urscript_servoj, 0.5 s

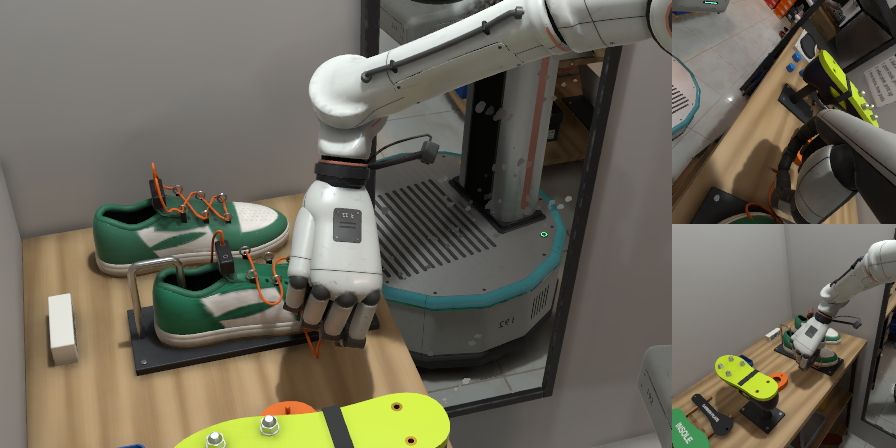R joints 27 25 99 -121 -81 61, 577 -140 62, 22 -8 -97, -6 99 -9, 0, tips 25 57 155, 29 74 157, 9 62 95, -14 59 85, -30 58 77. Torso joints 495. Base. Camera 624 727 918, -5 -78 -62, -100 6 0
servoj([0.4756, 0.4382, 1.7239, -2.1129, -1.4186, 1.0632])
rq_move(255)
set_thumb([0.025, 0.057, 0.155])
set_index([0.029, 0.074, 0.157])
set_middle([0.009, 0.062, 0.095])
set_ring([-0.014, 0.059, 0.085])
set_little([-0.030, 0.058, 0.077])
set_torso([0.495])
set_base([0.000, 0.000, 0.0000])

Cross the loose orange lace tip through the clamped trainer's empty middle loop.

servoj([0.4126, 0.4039, 1.6641, -2.2865, -1.5550, 0.7152])
set_thumb([0.026, 0.071, 0.147])
set_index([0.030, 0.062, 0.149])
set_middle([0.009, 0.063, 0.093])
set_ring([-0.014, 0.060, 0.083])
set_little([-0.030, 0.058, 0.076])
set_base([0.000, 0.000, -0.0001])
